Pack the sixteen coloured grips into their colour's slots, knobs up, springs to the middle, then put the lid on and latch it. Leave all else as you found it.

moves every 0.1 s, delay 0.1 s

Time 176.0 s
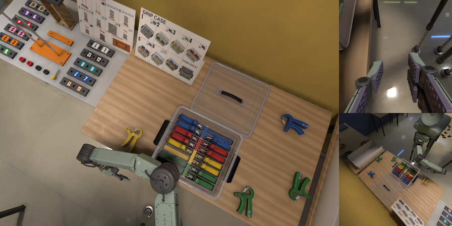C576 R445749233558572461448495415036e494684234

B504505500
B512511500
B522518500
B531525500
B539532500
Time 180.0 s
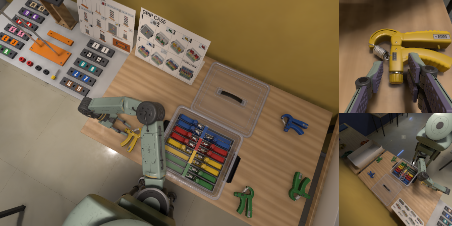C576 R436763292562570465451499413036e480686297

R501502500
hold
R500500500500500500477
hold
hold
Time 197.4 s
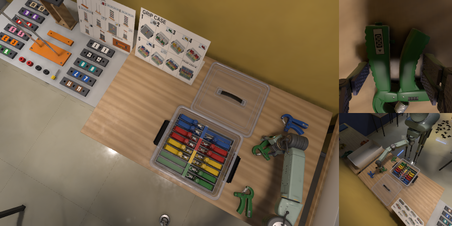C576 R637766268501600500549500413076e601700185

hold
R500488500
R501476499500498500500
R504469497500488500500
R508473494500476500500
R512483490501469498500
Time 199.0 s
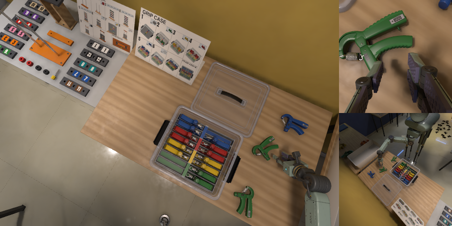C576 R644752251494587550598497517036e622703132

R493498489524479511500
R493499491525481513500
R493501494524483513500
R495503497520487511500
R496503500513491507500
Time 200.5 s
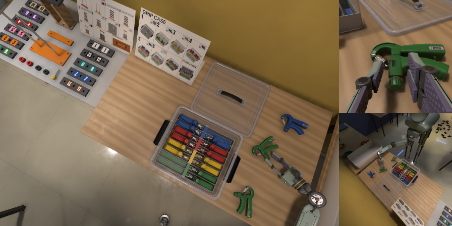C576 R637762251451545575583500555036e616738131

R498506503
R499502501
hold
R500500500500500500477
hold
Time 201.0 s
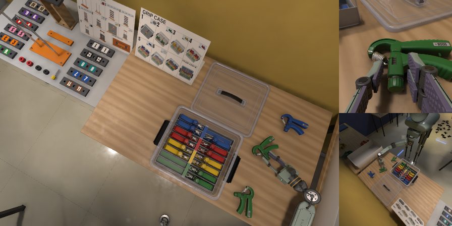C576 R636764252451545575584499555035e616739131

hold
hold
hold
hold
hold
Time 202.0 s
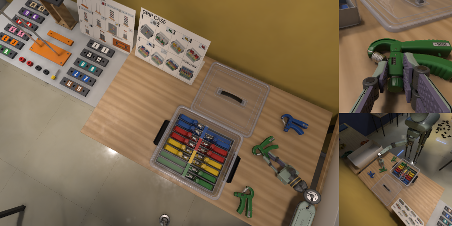C576 R636763252451545575584500555022e616738131

R494459498498496494500
R487449496496492488500
R478446495495489484500
R471448494495486483500
R464454492494484482500
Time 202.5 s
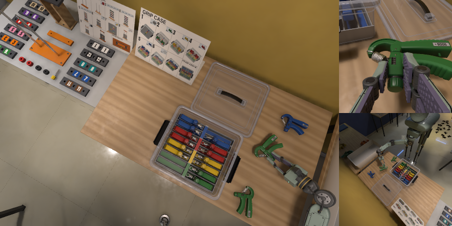C576 R627738250453561563573487567022e621719130

R459457491494482481500e504450507
R455461491495481481500
R453465492496480482500
R451470493497479483500
R448473493497479482500
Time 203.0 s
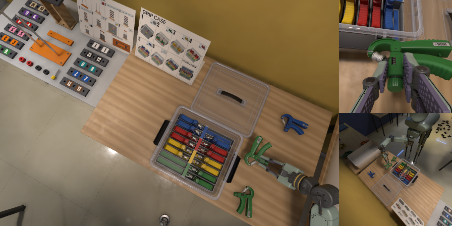C576 R603718246460582541537474589022e621696135

R446478493498479483500
R445481494499478483500
R445485496500478484500
R443489497500477484500
R441492498501477483500
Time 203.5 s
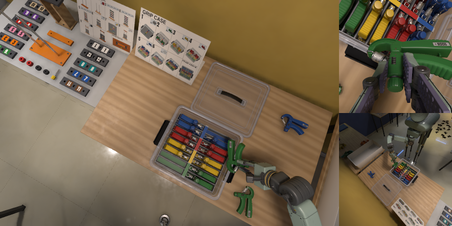C576 R573709243476593526490471595022e616680146

R440495499502478483500
R441499500502478483500e482486537
R442503501502478483500e479491543
R441506502503478483500e475493546
R443507502504479483500e472496547
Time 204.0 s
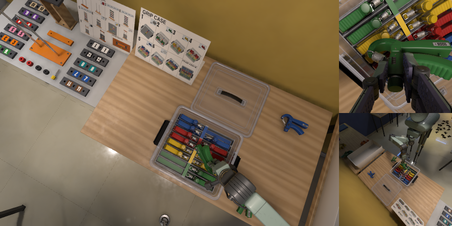C576 R541709243498597524445479581022e605671167

R444510503504479482500e465491546
R444513504504479481500e459492547
R446514504505480481500e454497547
R451514504505482481500e453495540
R463513504503486486500
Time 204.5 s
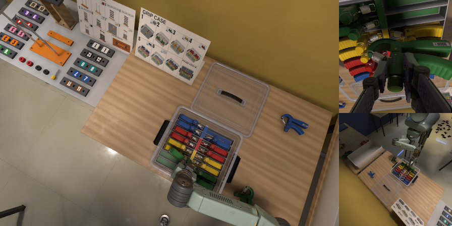C576 R512716245522591534416500554022e583668192

R474510502502491492500
R488506501501496497500
hold
hold
hold
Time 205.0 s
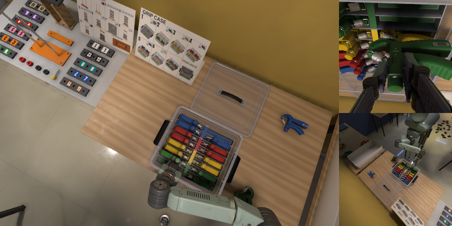C576 R505720246526589538412506546022e576667196

R500512500
R501525500
R501538500
R500545499500500500500
R500543499
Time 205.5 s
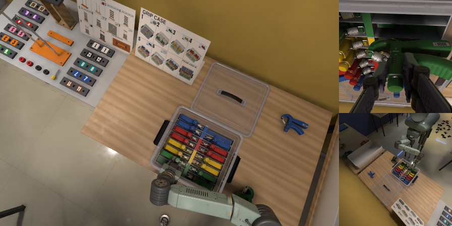C576 R506735246526589538412506547022e576673199

R500536499
R499527499
R500519500
R500510500
R500503500500500500514
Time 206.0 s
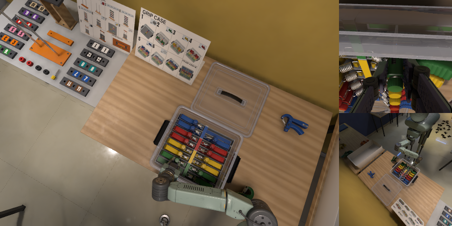C576 R506748246526589537412506547022e576678201

hold
hold
hold
hold
hold
R500487500
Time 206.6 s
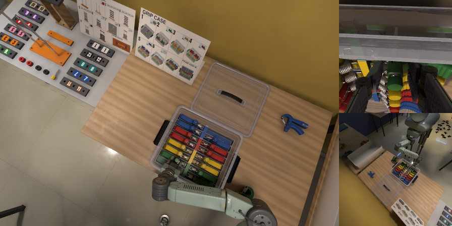C576 R506748246526589538412506547036e576678201

R501473500498500501500
R509462501490501506500e513494489
R518458503483504511500e522502486
R530465506480513515500e525507485
R538475508481521516500
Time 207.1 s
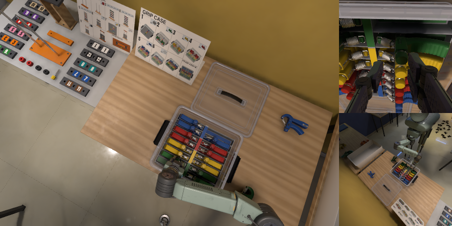C576 R511731247517596522413504550036e583677196

R545483509483527514500
R550486511484530511500
R552490511485531508500
R554493512486533505500
R556496513487533501500e505491491
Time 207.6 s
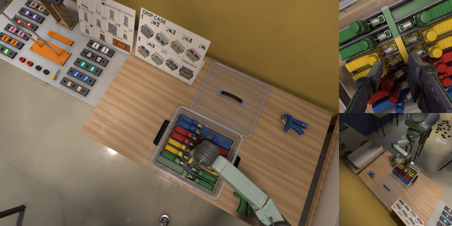C576 R536723252497599488449509585036e593681189

R557498513489532498500e501486493
R558499514491533496500e501492494
R558502514493533495500
R558504514495532493500
R557506514497532491500
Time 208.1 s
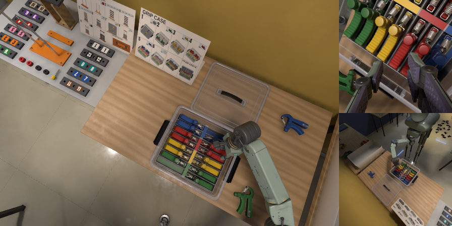C576 R567723259488596475507526596036e593678188

R556507514499532490500
R557509515500532490500
R558511516503532489500
R556513516505532488500
R556514516508532488500
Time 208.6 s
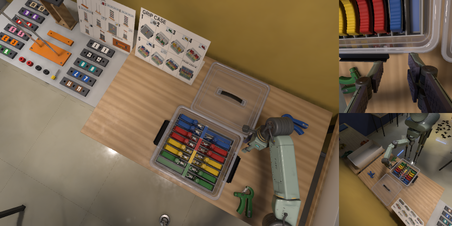C576 R598727267490598481564520574036e592680190

R554514516510532489500
R555515516513532489500
R553516516515531490500
R552517515517530491500
R549517515519529492500
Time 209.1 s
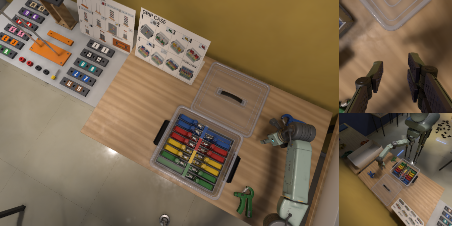C576 R626735275503600504596496527036e596684187

R549518515522528493500
R547518515524526495500
R545518515526525496500
R542517515528524497500
R538516514529521498500
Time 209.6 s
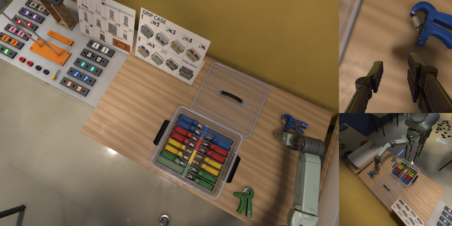C576 R652744282522590537596488473036e608690173

R533515512528517498500
R524513510521510497500
R516510508513503497500
R506505506506499498500
hold
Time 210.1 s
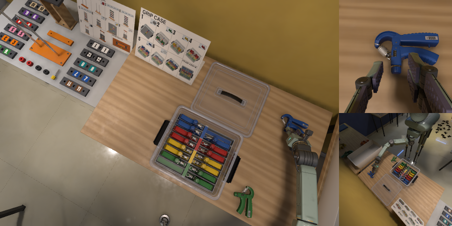C576 R666750287534572560587499452036e613696166

R499499501501500499500
hold
hold
R502511504
R504521508
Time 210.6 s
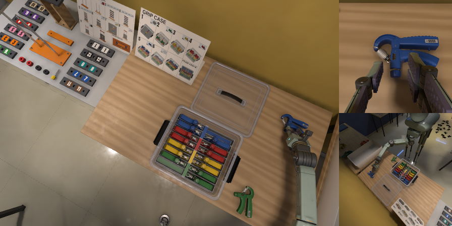C576 R666750287535571561587499452036e613697166

R504528510
R505527510
R504521508
R503515505
R501508503
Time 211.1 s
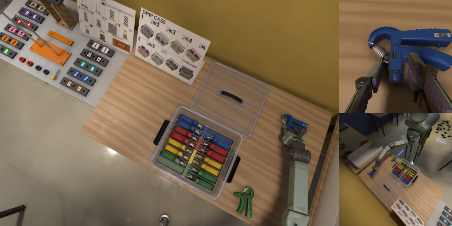C576 R669763292535571561588499452036e610707174

hold
R500499500
R500499500500500500477
hold
hold
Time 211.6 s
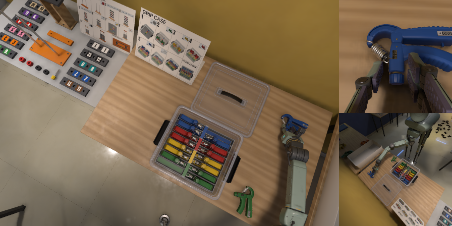C576 R669764292535571561588499452035e609707174

hold
hold
hold
hold
hold
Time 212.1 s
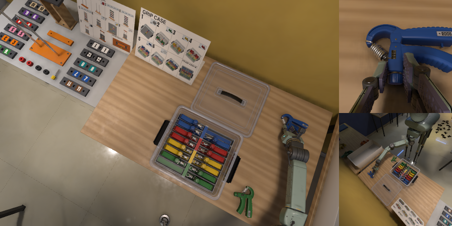C576 R669764292535571561588499452023e609707174

hold
hold
R499489500500501502500
R498476499499502504500
R492461496496507510500
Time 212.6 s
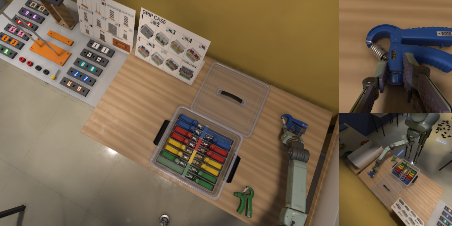C576 R669762292534572561587500451022e609705174

R483453492492512518500
R472452489490517523500
R466459485490519525500
R461466482490520526500
R459472478489520526500
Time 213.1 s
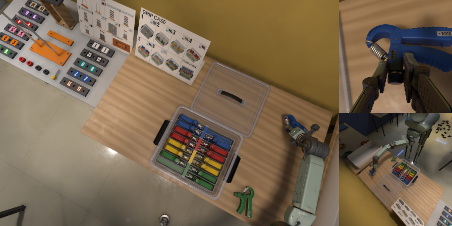C576 R657740286518589542567520428022e602691182

R458479476489520526500
R457484473489521526500
R458491470489521526500
R458496467489520527500
R459503465490519527500
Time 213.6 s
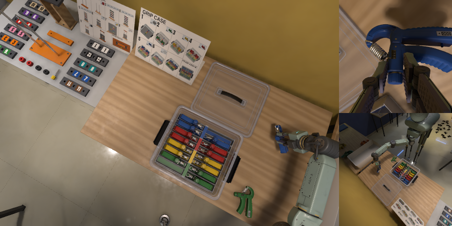C576 R634731273485596523523526406022e605686177

R459508464490518528500
R462514464490517528500
R466517466491514527500
R472521471494510524500
R479522478496506520500
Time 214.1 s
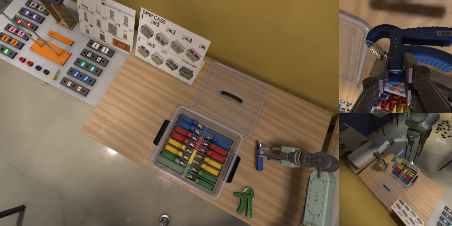C576 R615737255447583519484512402022e617696157

R487524486498503516500
R493523493500501511500
R497519497501500506500
R499513499
hold
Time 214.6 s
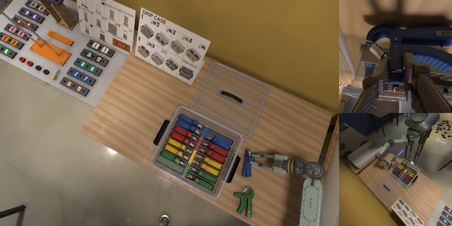C576 R610748250432570520479507403022e618707153

R500502500500500500517
hold
hold
hold
hold
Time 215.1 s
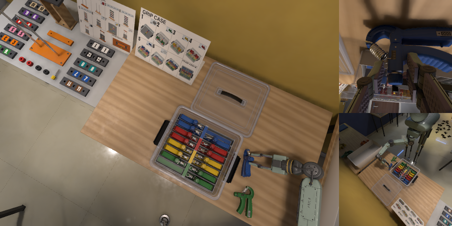C576 R610749250432570520478507403040e618707153

hold
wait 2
R499498500498500494500
R498495500497501487500
R496493500496501479500
R495494500494502473500
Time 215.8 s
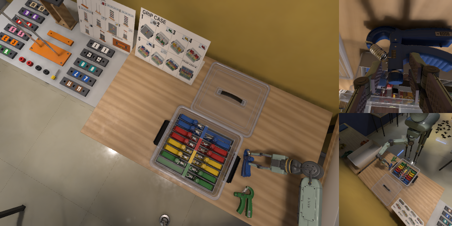C576 R609748250441579518479507403040e619699152

R494496501493502470500
R495499502493502470500
R496502502494501474500
R496503501495501479500
R496503501497501484500
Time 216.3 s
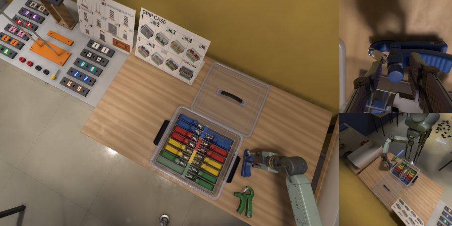C576 R606748250488599509479506402039e613679156

R498502501498501489473
R500502500499500495500
R500501500
R500500500
hold
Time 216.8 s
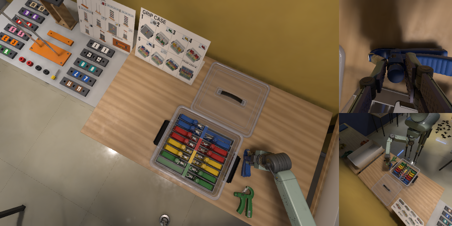C576 R605749250501600506479507402023e612676158

hold
hold
hold
hold
hold
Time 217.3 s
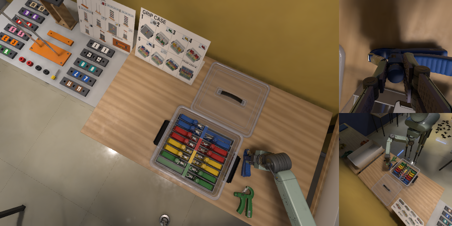C576 R605749251501600506479507402022e612676158

hold
hold
R499499500
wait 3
R500487500e500499499
R500473501500499501500e501502498
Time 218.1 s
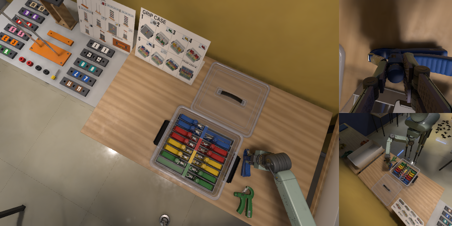C576 R605747251501600506479506402022e612675157

R500457505502494504500e501502499
R500447510503488506500e498498503
R499443516504481506500
R495444523505475506500
R486453529505470504500
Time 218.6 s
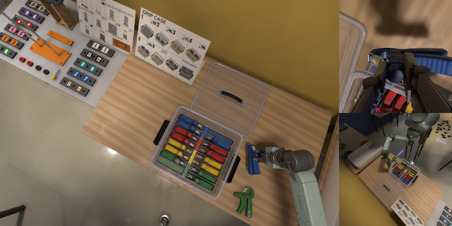C576 R604720257489599511505511401022e609674162

R476462532505467502500
R464474534505466499500
R455486534505467497500
R451499531503470495500
R447506529501472494500
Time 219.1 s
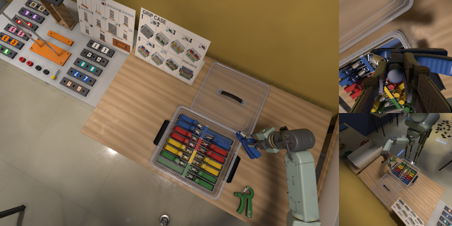C576 R585708274485598510560517422022e596673182

R448513525500474493500
R454517520499476493500
R467519514499480494500
R481518508499486495500
R493511503499493498500
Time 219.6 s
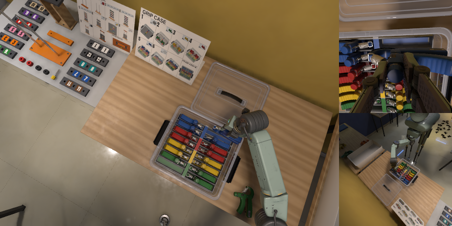C576 R564717284494600503587507452022e583676195

hold
R500499500500500500500
hold
R500501500
R500511500
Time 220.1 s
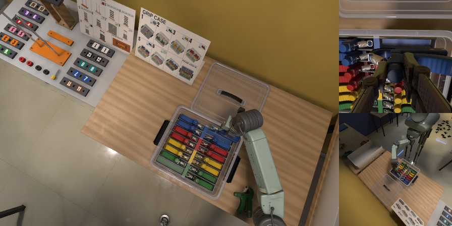C576 R564718284494600503588506454022e583677196

R500524500
R500538500
R500545499
R500544499
R500536500
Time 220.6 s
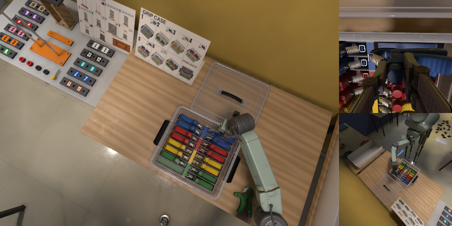C576 R564737284494600503588506454022e588685195

R501528500
R500519500
R500509500
R500503500500500499514
hold
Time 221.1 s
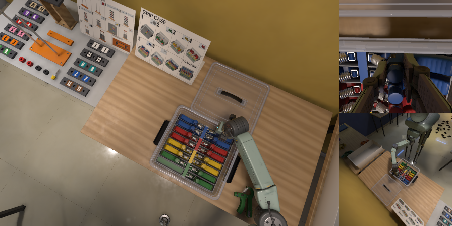C576 R564747284495600503588506453023e589689195

R499499500500500500500
hold
hold
hold
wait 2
R500488500
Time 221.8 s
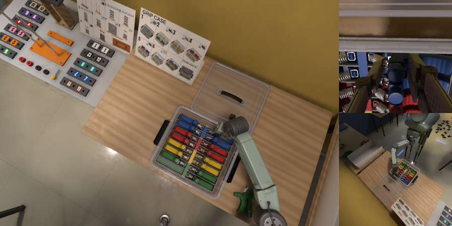C576 R564747284495600503588506453036e589689195

R501475497500501500500
R503468482501507500500
R507470466501513500500
R511474452501518500500
R511480444500521500500
